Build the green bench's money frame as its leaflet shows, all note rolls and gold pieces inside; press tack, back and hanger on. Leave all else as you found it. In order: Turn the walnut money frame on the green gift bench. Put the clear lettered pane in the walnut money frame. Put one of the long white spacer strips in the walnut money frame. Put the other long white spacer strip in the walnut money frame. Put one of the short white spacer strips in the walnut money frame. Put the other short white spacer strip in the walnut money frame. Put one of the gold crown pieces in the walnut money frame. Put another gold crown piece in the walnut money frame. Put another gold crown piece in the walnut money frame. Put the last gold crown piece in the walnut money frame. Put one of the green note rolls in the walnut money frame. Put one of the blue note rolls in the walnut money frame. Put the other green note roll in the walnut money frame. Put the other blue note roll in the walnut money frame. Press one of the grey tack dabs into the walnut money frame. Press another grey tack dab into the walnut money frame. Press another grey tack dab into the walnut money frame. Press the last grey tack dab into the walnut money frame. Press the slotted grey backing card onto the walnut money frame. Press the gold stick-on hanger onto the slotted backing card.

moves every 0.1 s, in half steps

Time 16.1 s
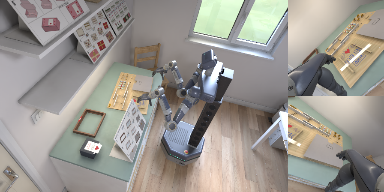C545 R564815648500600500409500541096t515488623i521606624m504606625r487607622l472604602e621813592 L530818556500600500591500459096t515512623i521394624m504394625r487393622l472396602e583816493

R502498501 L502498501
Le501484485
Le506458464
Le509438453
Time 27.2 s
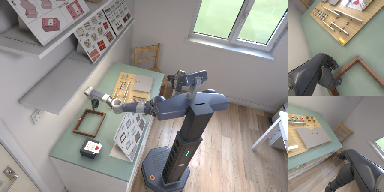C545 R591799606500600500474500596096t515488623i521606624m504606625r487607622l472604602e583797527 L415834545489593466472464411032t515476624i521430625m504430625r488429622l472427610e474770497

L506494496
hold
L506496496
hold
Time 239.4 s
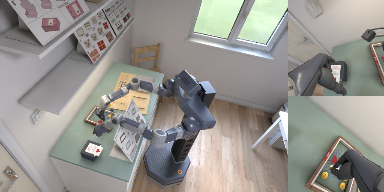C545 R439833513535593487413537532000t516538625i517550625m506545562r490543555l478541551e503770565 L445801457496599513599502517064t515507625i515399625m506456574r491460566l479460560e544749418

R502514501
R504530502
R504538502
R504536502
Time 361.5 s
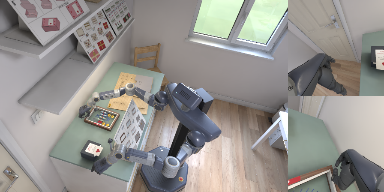C545 R397841520496600498409496458000t518534606i519556608m507544567r490541560l479540555e495782559 L455801390493599511591502541064t515507625i515399625m506456574r491460566l479460560e560756375

hold
hold
hold
hold
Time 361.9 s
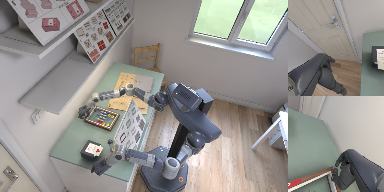C545 R397841519496600498409496458000t518534606i519556608m507544567r490541560l479540555e495782559 L455801389493599512591502541064t515507625i515399625m506456574r491460566l479460560e560756374

hold
hold
hold
hold
hold
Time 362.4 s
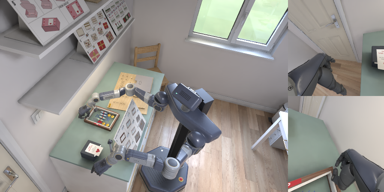C545 R397841519496600498409496458000t518534606i519556608m507544567r490541560l479540555e495782559 L455801389493599512591502541064t515507625i515399625m506456574r491460566l479460560e560756374

R500506497
R498514493
R499516492
R500514497
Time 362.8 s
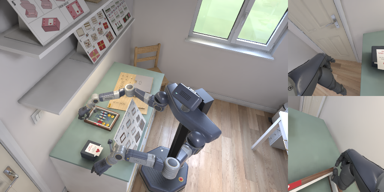C545 R396843518496600498409496458000t518534606i519556608m507544567r490541560l479540555e494784558 L455801389493599512591502541064t515507625i515399625m506456574r491460566l479460560e560756374

R501512498
R503510500
R504506498
hold
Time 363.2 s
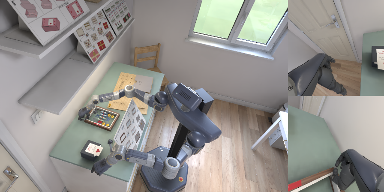C545 R396846518496600498409496458000t517535606i519556608m507544567r490541560l479540555e494786557 L455801389493599512591502541064t515507625i515399625m506456574r491460566l479460560e560756374

hold
R503498500i500498500
Rt500501500i500499500
Rt500499500i500501500
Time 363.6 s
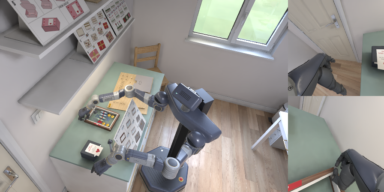C545 R396846518496600498409496458000t517535606i518556608m507544568r490541560l479540555e494786557 L455801389493599512591502541064t515507625i515399625m506456574r491460566l479460560e560756374

Rt500497500i500502499
Rt500496501i500503499
Rt500497501
hold
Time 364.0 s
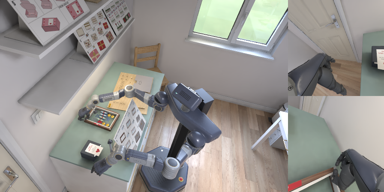C545 R396846518496600498409496458004t517532606i518559607m507544568r490541560l479540555e494786557 L455801389493599512591502541064t515507625i515399625m506456574r491460566l479460560e560756374

hold
hold
R507490501503500497500t500498500
R510484503504500493500
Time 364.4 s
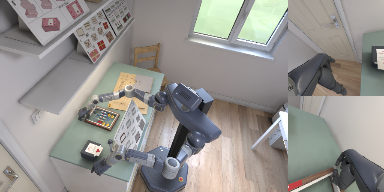C545 R396845518497600499409497458005t517532606i518559607m507544568r490541560l479540555e494785557 L455801389493599512591502541064t515507625i515399625m506456574r491460566l479460560e560756374

R515484504506500487500t501500500i499502500m500500501r500500501l500500501
R519492505508500481500t500502500m500500504r500500502l500500502
R516502506507500485500m500500505r500500503
R510512503m500500505l500500502
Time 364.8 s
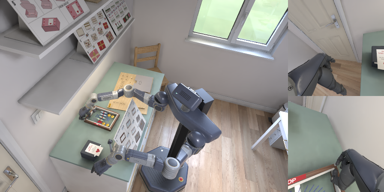C545 R399844519508600504410509458005t517532606i518561608m507543571r490541562l478540556e492782554 L455801389493599512591502541064t515507625i515399625m506456574r491460566l479460560e560756374

R509518502501500498500m500500502r500500502l500500502
R509520502t500500501i500500501m500500502r500500502
R512528502
R512534502l500499501
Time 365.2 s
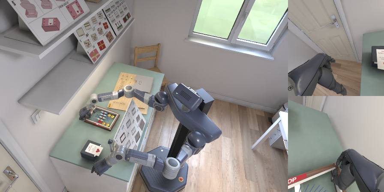C545 R400845519507600503409508458005t517533606i518561605m507543574r490541564l478540558e492784554 L455801389492599512591502541064t515507625i515399625m506456574r491460566l479460560e560756375

R513534503i499500504r500499501
hold
Ri499500506r500499501l501500501
hold
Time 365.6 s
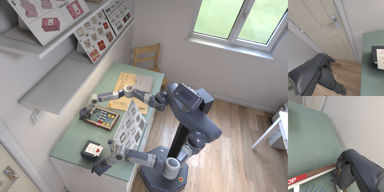C545 R399846519506600503409507459005t517533607i518561605m507543574r490540565l478539559e492784555 L455801389492599512591502541064t515507625i515399625m506456574r491460566l479460560e560756375

Ri499501507
hold
R513534503
Ri499502507
hold
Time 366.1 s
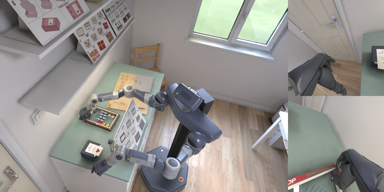C545 R399845519506600503409507459004t517533607i518560606m507543574r490540566l479539560e492784555 L455801389492599512591502541064t515507625i515399625m506456574r491460566l479460560e560756375

hold
Ri499503507
hold
Ri498504506
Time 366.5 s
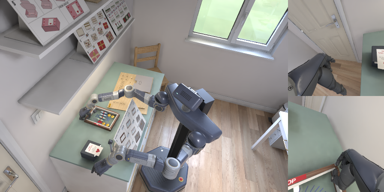C545 R399845519506600502409506459004t517533607i518559608m507543574r490540566l479539560e492784555 L455801389492599512591502541064t515507625i515399625m506456574r491460566l479460560e560756375

L497500503
Ri498505506 L495502503
hold
hold
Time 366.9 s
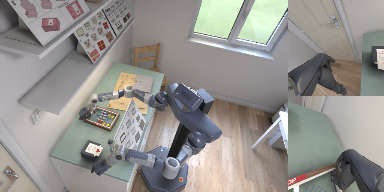C545 R399845519506600503409506459004t517533607i518560608m507543574r490540566l479539560e492784555 L455801389492599512591502541064t515507625i515399625m506456574r491460566l479460560e559757375

Ri498506506
hold
R512532505e498502493
R510518503
R506504502 L499500502
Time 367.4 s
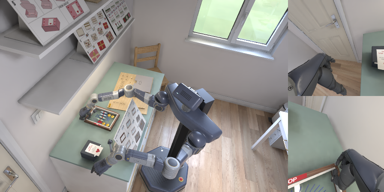C545 R400844519507600503409508458005t517533607i518561610m507543574r490540566l479539560e492783554 L455802389493599512591502541064t515507625i515399625m506456574r491460566l479460560e559756375

R504488501
R510474501i499505503
R524466499
R551468498i501497496
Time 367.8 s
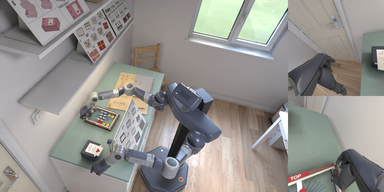C545 R403840519509599504410510458008t517533607i517566613m507543574r490540566l479539560e493779557 L454802389493599512591502541064t515507625i515399625m506456574r491460566l479460560e559756375

R581480500i501495495e544466563
R597492500
R601500498
R586502496i500499499
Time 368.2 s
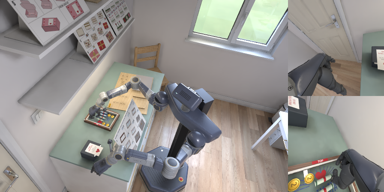C545 R423838519509600504410510458005t517533607i518562608m507543574r490540566l479539560e505773571 L454801389493599512591502541064t515507625i515399625m506456574r491460566l479460560e559756375

R565504497e532482527
R539502496e514490512
Re503498503
hold
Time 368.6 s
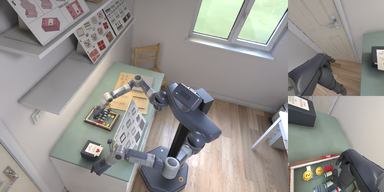C545 R430839519509599504410510458005t517533607i518561608m507543574r490540566l479539560e510770576 L454801389493599512591502541064t515507625i515399625m506456574r491460566l479460560e559756375

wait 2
R503498500
hold
Rt501497504i499504506
Rt500485514i497518515
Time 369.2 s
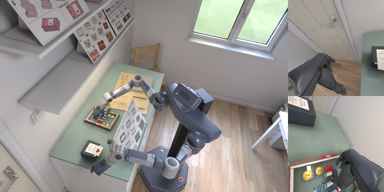C545 R430839519509599504410510458008t518531609i517564612m507543574r490540566l479539560e510770576 L454801389493599512591502541064t515507625i515399625m506456574r491460566l479460560e559756375

Rt501468517i496534516
Rt499464512i499535509
Rt499472503i501525500
Rt497484499
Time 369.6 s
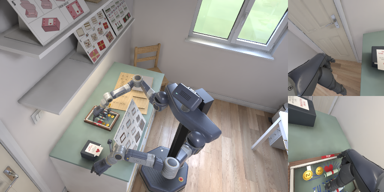C545 R430839519509599504410510458066t517493624i515603624m507543574r490540566l479539560e510770576 L454801389493599512591502541064t515507625i515399625m506456574r491460566l479460560e559756375

hold
hold
hold
B500500498
B499499489
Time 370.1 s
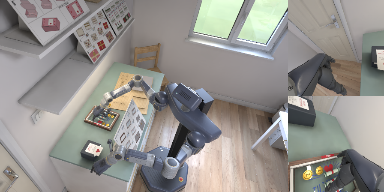C545 R430839520509599504409510459071t515488623i516605623m507543574r490540566l479539560e510770576 L454802390493599512591502541064t515507625i515399625m506456574r491460566l479460560e559756375

B498497476
B497494462
B496493451
B496492441
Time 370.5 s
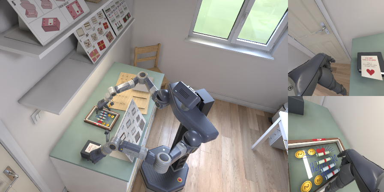C545 R436839544510599503405510470071t515488623i516605623m507543574r490540566l479539560e521770587 L443802412494599513596502529064t515507625i515399625m506456574r491460566l479460560e548756382

B495491434
B494490429
B494490427
B494491427
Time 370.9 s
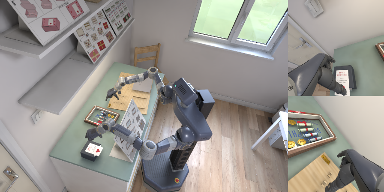C545 R454839584510599501401510492071t515488623i516605623m507543574r490540566l479539560e545770607 L432801453497599513600502508064t515507625i515399625m506456574r491460566l479460560e528756401

B494491429
B495491435
B496492443
B496494452
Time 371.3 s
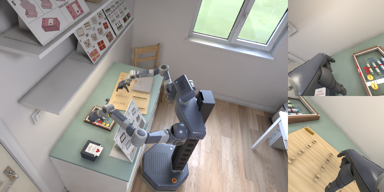C545 R476839614510599499401510511071t515488623i516605623m507543574r490540566l479539560e571770620 L430801490500599514599502489064t515507625i515399625m506456574r491460566l479460560e514756421

B497495463
B498497477
B500499490
R500498496 B500499492
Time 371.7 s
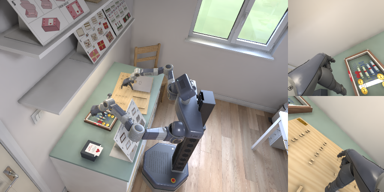C545 R484839622510599498402510517071t515488623i516605623m507543574r490540566l479539560e582770624 L431801502500599514598502482064t515507625i515399625m506456574r491460566l479460560e509756430

B501497484
B501495470
B501493457
B500491446
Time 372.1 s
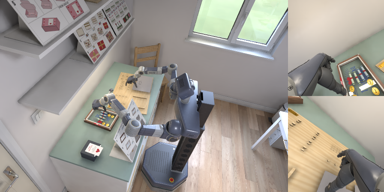C545 R498839636510599497404510527071t515488623i516605623m507543574r490540566l479539560e593770627 L432802522502599514596502472064t515507625i515399625m506456574r491460566l479460560e504756440

B500490437
B501490431
B501489428
B501489427
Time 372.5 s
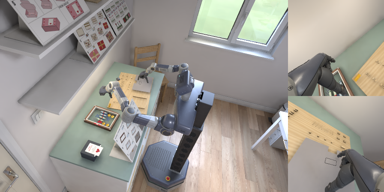C545 R531839661509599495412510547071t515488623i516605623m507543574r490540566l479539560e620770631 L442802563505599513588502453064t515507625i515399625m506456574r491460566l479460560e495756467

B501489427
B501489431
B500490437
B500492446
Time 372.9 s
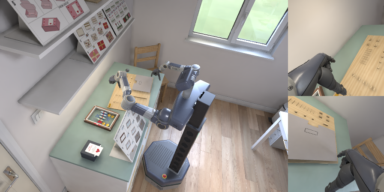C545 R567839677508599493423510564071t515488623i516605623m507543574r490540566l479539560e649770629 L460802599507599511576502436064t515507625i515399625m506456574r491460566l479460560e492756495

B501493456
B501495468
B500497481
B500499492
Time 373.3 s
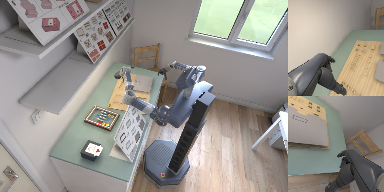C545 R582839681507599493429510570071t515488623i516605623m507543574r490540566l479539560e663770626 L469802613508599511571502429064t515507625i515399625m506456574r491460566l479460560e493756509

B501499491
B503498479
B504496465
B505494453
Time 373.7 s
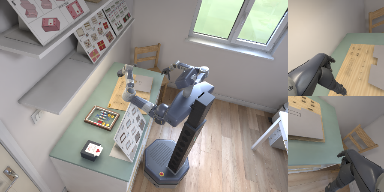C545 R595839684507599492435510575071t515488623i516605623m507543574r490540566l479539560e670770624 L477802624509599511565502424064t515507625i515399625m506456574r491460566l479460560e493756517

B506493443
B507492435
B507492429
B507491426
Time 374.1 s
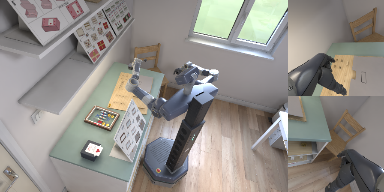C545 R632839688505599491451510587071t515488623i516605623m507543574r490540566l479539560e691770614 L504802653511599508548502412064t515507625i515399625m506456574r491460566l479460560e497756544

B507491426
B507491429
B506492434
B506493441
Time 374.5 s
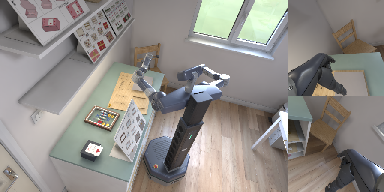C545 R670839683503599490471510595071t515488623i516605623m507543574r490540566l479539560e713770598 L538802677512599506529502404064t515507625i515399625m506456574r491460566l479460560e508756572

B505494450
B504496461
B503497474
B501499488
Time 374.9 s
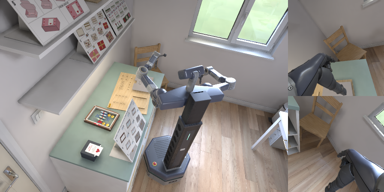C545 R688839678502599490481510598071t515488623i516605623m507543574r490540566l479539560e723770587 L556801686513599504518502402064t515507625i515399625m506456574r491460566l479460560e516756586

hold
hold
hold
hold
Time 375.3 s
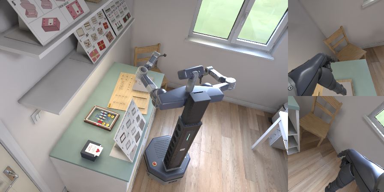C545 R687839678502599490481510598071t515488623i516605623m507543574r490540566l479539560e723770587 L555801685513599504519502402064t515507625i515399625m506456574r491460566l479460560e516756587

hold
R485496495501502503500t500504501i500496502 L492486494501502498500
R466494488500504504500t500502501i500498501 L481468489501504498500
R444492483501504507500t500499500i499500500 L464446482500506496500t500496501i500504501m500500499r500500499l500500499
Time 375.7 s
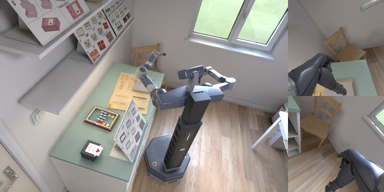C545 R683838677499599490483510598068t515490624i516602625m507543574r490540566l479539560e723770587 L553797684514599504516502401064t515507625i515399625m506456574r491460566l479460560e515756586

R423490480502506510500t500499500i500501500e491488513 L451432478501508494500t500499500i500502500m499500500l500501500
R410490478502508510500i500503499e485480522 L436436471502510492500t500495501i500504501m500500499
R406490478501508512500t500499500i500501500e483482525 L425448466500514491500t500500499i500499499m500500501
R406490478500508513500t500501500e482488527 L414470462501516489500t500498501i500503501m501500500
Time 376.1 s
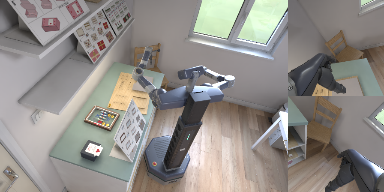C545 R663837673490599491487507599070t515488623i515604624m507543574r490540566l479539560e721766591 L539784678521598503508502400059t515503625i515403626m506456574r491460566l479461560e507754579

R404490478500508513500e481494531 L408490461501516489500t500501499i500499499
R404490478501508512500t500502501e476496535 L406500461499516488500t500497500i500503500
R406490478501508512500t500502501i499500500e473496538 L408502461499516488500t500501499i500499499
R407492477501508512500i500501500e469498541 L412516461499514488500t500496501i500504501
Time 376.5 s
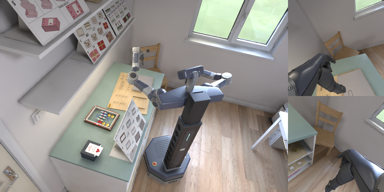C545 R642835668481598493493506600067t515491624i515602625m507543574r490540566l479539560e716765598 L519785670529596500496502400057t515502625i515404626m507456574r491460566l479461560e497760570

R407494477503508512500t500502500i500499500e468506542 L421534466498514490500t500502500i500498500
R406494478502508514500t500501500e465510543 L442562474499512493500
R406496478502510514500t500501500e459514547 L464586482500508496500t500502499
R409496478503510512500e455516547 L477598489499504497500
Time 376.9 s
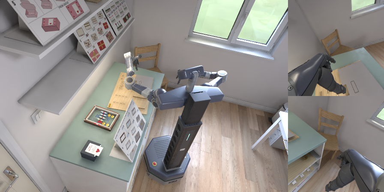C545 R620834664471596496499504600063t515493624i515597626m507543574r490540566l479539560e708766607 L507800665534594497489501401058t515503625i515403626m507456574r491460566l479461560e492770566

R407496477503508512500t500501500e449524549 L482598491499504497500t500501500
R407498477503508512500t500506501i500501500m500500499r500500499l500500499e440524549 L483598489499504497500t500496501i500504501
R407500477503508512500t500502500i500503499m499500500r500500501l500499500e434524548 L483598489501504498500t500499500i500501500
R407502477503508512500t500504501i500501500m500500499r500501500e429528545 L483598489501504498500t500495500i500503500
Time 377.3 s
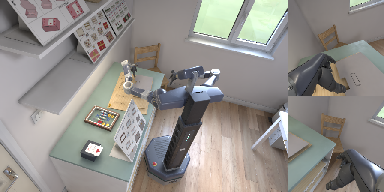C545 R599834659463593500504502600059t515496625i515596626m506543574r490540566l479539559e696771617 L503822663536593496486502401055t515501625i515405626m507456574r491460566l479461560e490783564

R406502478503508512500t500499500i500502499m500500501r500500501e423528543 L485588490499504497500t500501499i500499499
R408502479503508512500t500503500m501500500r500500499e422528537 L490568493t500497500i500503500
R409502478503508512500t500505500i500499500m500500497r500500497l500501498e415528532 L497544496500502500500t500503500i500498500
R409502476503508512500t500499500i500501500m499500500r499500500l500501500e413528527 L502522496i500498500
